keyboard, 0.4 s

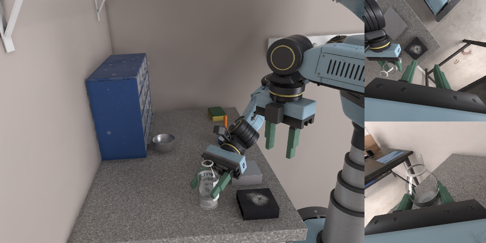R 33 454 573, -61 35 -71, -76 0 65, 54. L 204 322 538, 1 100 0, 61 0 -79, 43. Camera 523, -2 42 91, 100 5 0

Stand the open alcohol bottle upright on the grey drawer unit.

R> f6 x10
